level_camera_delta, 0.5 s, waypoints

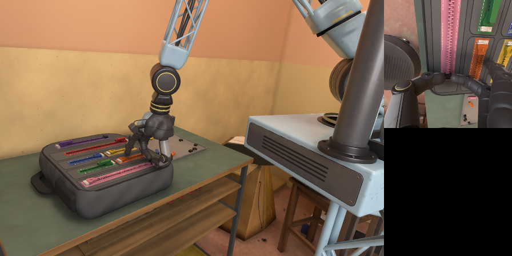R -98 370 765, -10 99 10, -70 -14 69, 9, tips 0 -17 158, 30 95 176, 0 15 160, -30 94 176. Base. Camera 1184, 3 30 95, 100 -9 0

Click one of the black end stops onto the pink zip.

R499495500500500500491t500500500i500500499m500498501r500500500 B500500500
